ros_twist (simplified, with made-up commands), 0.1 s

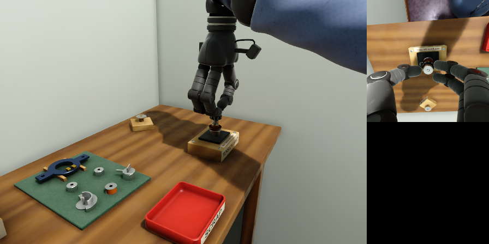R 790 -70 95, 1 0 -100, -56 83 -1, 24, tips 0 -24 158, 15 22 160, -15 22 160. Base. Camera 287 188 289, 88 -31 -37, -33 -94 1

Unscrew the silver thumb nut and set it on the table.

twist: {linear: {x: -0.006, y: 0.000, z: -0.001}, angular: {x: -0.01, y: 0.01, z: -2.20}}
gripper: {position: 0.023}
thumb: {thumb_x: 0.000, thumb_y: 0.000, thumb_z: 0.000}
index: {index_x: 0.000, index_y: 0.000, index_z: 0.000}
middle: {middle_x: 0.000, middle_y: 0.000, middle_z: 0.000}
cmd_vel: {linear: {x: 0.000, y: 0.000}, angular: {z: 0.00}}
